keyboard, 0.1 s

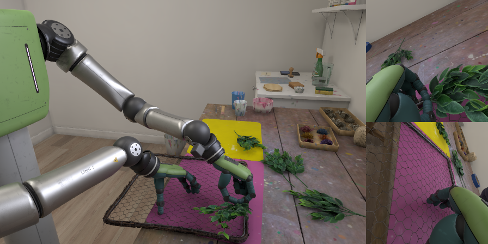R -30 474 584, 24 96 -17, 71 -5 70, 96, tips 15 -12 123, 20 101 125, 4 106 125, -13 107 122, -28 104 102. L 139 461 540, 5 96 -28, -97 11 22, 0, tips 18 -38 107, 19 -51 108, 7 -44 66, -10 -41 59, -21 -40 54. Camera 1293, -1 37 93, 100 2 0

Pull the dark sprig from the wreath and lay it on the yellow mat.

R> x10 L> a1 r3 s4
